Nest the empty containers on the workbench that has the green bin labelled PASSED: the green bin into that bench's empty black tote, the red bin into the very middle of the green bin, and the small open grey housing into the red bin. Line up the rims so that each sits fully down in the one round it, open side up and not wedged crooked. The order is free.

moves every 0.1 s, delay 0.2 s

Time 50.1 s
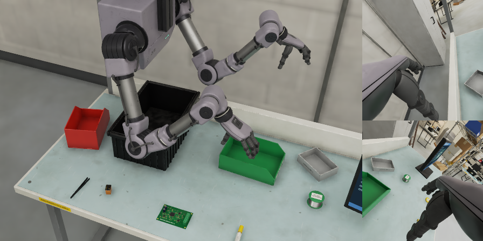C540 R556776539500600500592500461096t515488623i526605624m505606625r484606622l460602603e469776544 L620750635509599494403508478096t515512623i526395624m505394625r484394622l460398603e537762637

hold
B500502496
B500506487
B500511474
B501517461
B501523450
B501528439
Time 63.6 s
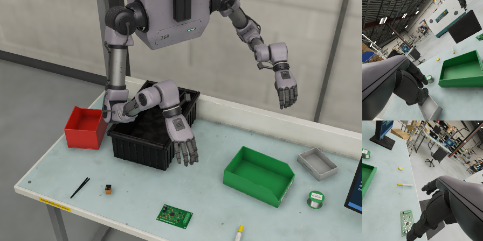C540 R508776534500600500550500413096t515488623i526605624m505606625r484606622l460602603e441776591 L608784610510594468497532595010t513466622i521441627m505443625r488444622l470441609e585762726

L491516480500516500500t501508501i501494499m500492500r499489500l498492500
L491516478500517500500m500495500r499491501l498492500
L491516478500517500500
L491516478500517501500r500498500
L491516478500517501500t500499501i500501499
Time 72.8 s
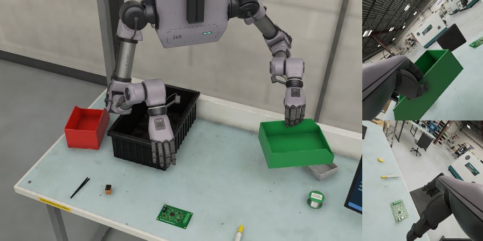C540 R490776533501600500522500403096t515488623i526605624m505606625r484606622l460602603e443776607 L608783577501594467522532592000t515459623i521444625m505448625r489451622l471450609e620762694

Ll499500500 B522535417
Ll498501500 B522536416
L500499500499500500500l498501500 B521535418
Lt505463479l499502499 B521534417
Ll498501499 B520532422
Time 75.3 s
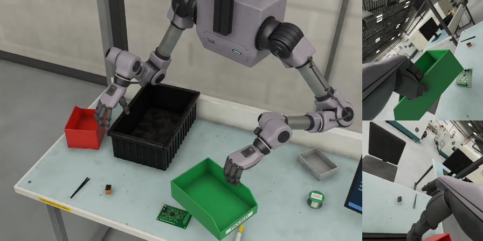C540 R442776582500600500432500426096t515488623i526605624m505606625r484606622l460602603e475776662 L545783509473594480588532534000t515459624i521444625m505448625r489451621l471450609e648762567

B468486427
B465484422
B464484420
B464484418
B463484418
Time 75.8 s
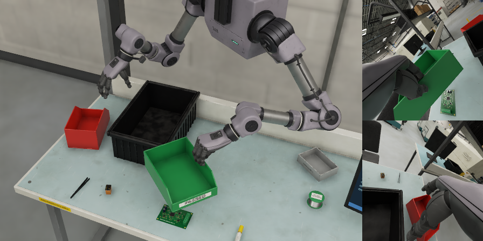C540 R439776631500600499416500446096t515488623i526605624m505606625r484606622l460602603e492776700 L519783534469594487594532510000t515459623i521444625m505448625r489451621l471450609e634762563

B463483417
B463483417
B465484420
B465485422
B468486428
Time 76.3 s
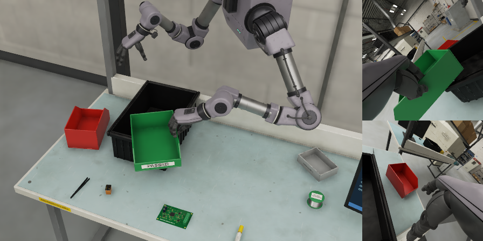C540 R452776688500600499403500474096t515488623i526605624m505606625r484606622l460602603e523776738 L499783572467594498593532481000t515459624i521444625m505448625r489451621l471450609e617762564

B470486432
B473487438
B475488444
Lt504464480 B478490451
B482491459
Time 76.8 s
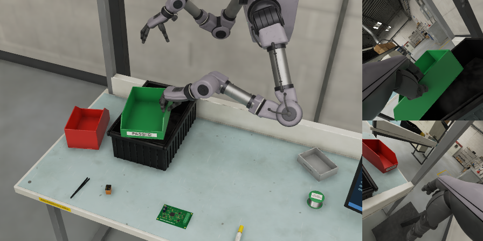C540 R477776732500600499400500501096t515488623i526605624m505606625r484606622l460602603e559776762 L492783608467594506584532457000t515459623i521444625m505448625r489451621l471450609e603762569

B486493467
L499499500500500501500 B490495475
B494497485
B497498493
hold
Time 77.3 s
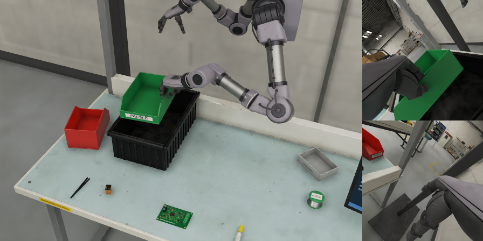C540 R495776753500600499401500515096t515488623i526605624m505606625r484606622l460602603e581776770 L492783627469594511577532445000t515459624i521444625m505448625r489451621l471450609e596762573

hold
hold
L503510498501502502500
L507523497502504502500
L506535497502504502500
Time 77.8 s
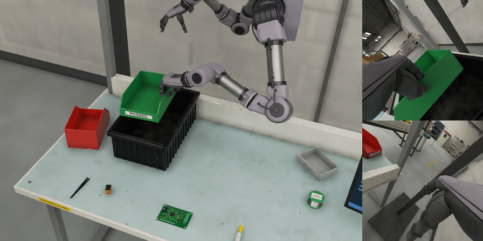C540 R496776754500600500401500517096t515488623i526605624m505606625r484606622l460602603e582776770 L491783629469594511577532444000t515459624i521444625m505448625r489451621l471450609e596762574

L502542499
L500546501
L500547500
L500539500499500498500
L499532500497499494500
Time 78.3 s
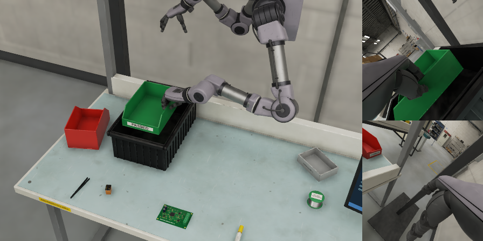C540 R497776754500600500401500517096t515488623i526605624m505606625r484606622l460602603e582776770 L493802628467593515573535441000t515459624i521444625m505448625r489451621l471450609e603767582

L498526501493499490500
L497521502491499487500
L497519502490498485500
L497518501490498485500
L498516501492499487500
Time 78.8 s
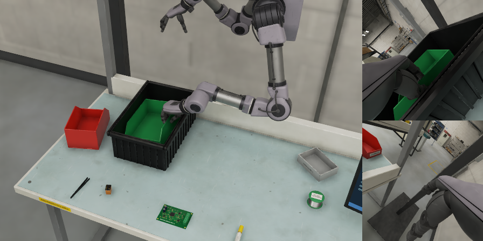C540 R497776754500600500401500517096t515488623i526605624m505606625r484606622l460602603e582776770 L493819628480598506578519440000t515459624i521444625m505448625r489451621l471450609e600776597

L499513501494499491500
L500511500496499495500
L500510500
Lt505462479m500511494
L500501500499500500500
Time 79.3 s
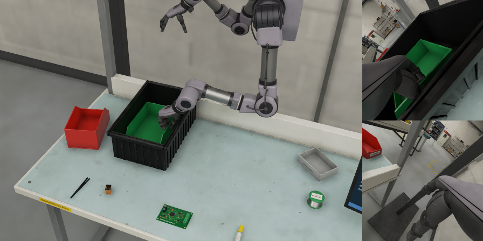C540 R497776754500600500401500517096t515488623i526605624m505606625r484606622l460602603e582776770 L493828628500600494581496441000t515460624i521446624m505449625r489453621l471451609e591782610

hold
hold
L500500500499500499500t503470486i499518492m500508496r500505497
Lt501489497i500506498m500503499r500502499
Lt500501500i500499500m500499500r500499500
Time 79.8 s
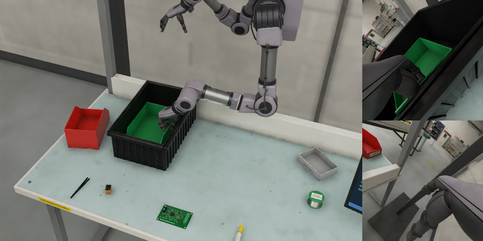C540 R497776754500600500401500517096t515488623i526605624m505606625r484606622l460602603e582776770 L493829628501600493581495441000t515460624i521446624m505449625r489453621l471451609e591782611

L500500500500500500500l500499500
Lt500500499r500499500l500498500
L501498500i500499500m500499500r500499500
L501490500t500502500i500497500m500497500r500497500l499496500
L500479500t500506500i501492500m500491500r499491500l499495500
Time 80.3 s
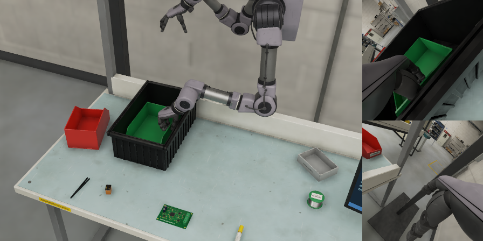C540 R497776754500600500401500517096t515488623i526605624m505606625r484606622l460602603e582776770 L493829628502600492581494441002t515463625i521444625m505448625r489452621l471450609e591782611

L496466500t500510500i501488500m500488500r499488501l497486501
L492457500501499501500t500511500i501487501m500487501r499485501
L484454501501498502500t500509500i501490501m500489501l497486501
L476458501502498503500i500496500m500494500r499490500
L466466503503497504500l499494500
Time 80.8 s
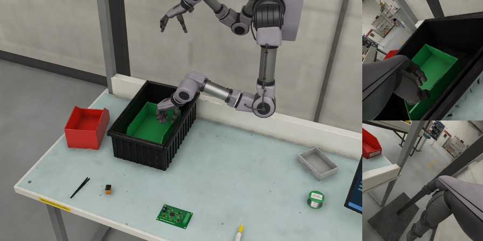C540 R497776754500600500401500517096t515488623i526605624m505606625r484606622l460602603e582776770 L492815628501600493581495442023t515472624i522432625m505436625r488439621l469437609e588781607

L458474503504495505500i500501500
L453485504504494505500m500499500r500498500
L449492503504494506500
L448498504504494507500
L449501504504494507500
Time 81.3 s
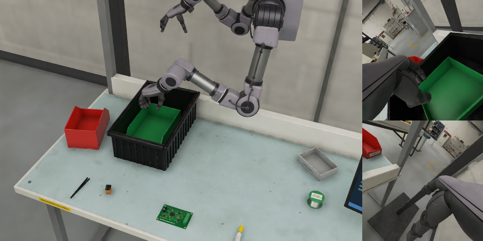C540 R497776754500600500401500517096t515488623i526605624m505606625r484606622l460602603e582776770 L473799630494600498585504448033t515477624i523429625m505429625r487429622l467428610e570780609

L448502504504494508500
L448502503504494508500
L449503503504494507500
L450504504504494507500
L450506504503494507500
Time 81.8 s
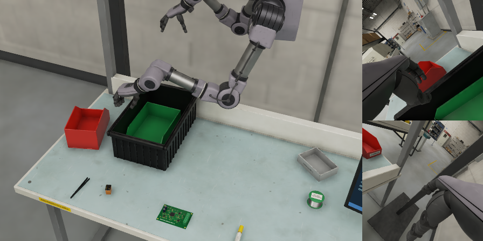C540 R497776754500600500401500517096t515488623i526605624m505606625r484606622l460602603e582776770 L444799632482598505589519458034t515477624i523429625m505429625r487429622l467428610e551776618

L454509503503495507500
L465517503503496506500
L477525502502497504500
L489525501500498502500
L496520500
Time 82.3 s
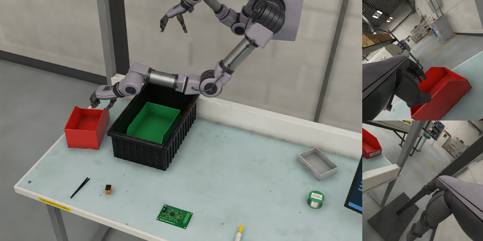C540 R497776754500600500401500517096t515488623i526605624m505606625r484606622l460602603e582776770 L420802634472595510590530468034t515477624i523429625m505429625r487429622l467428610e535767625

L499512500
hold
L500501500
hold
L501502500t500498500i500502500m500502500r500502500l500501500
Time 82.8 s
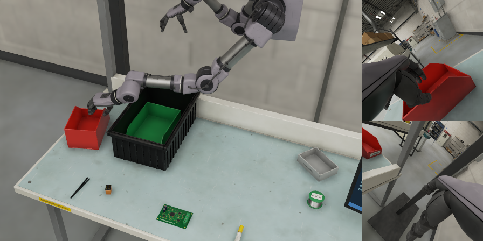C540 R497776754500600500401500517096t515488623i526605624m505606625r484606622l460602603e582776770 L416811635469595510590532470034t515477624i523429625m505429625r487429622l467428610e532765627

L500507500t500494500i500505500m500505500r500505500l501504500
L500514500m500505500
L500517500t500495500i500505500m500505500r500505500l501505500
L500519500t500495500i500505500m500505500r500505500l501505500
L500517500t500496500i500505500m500505500r500505500l501506500
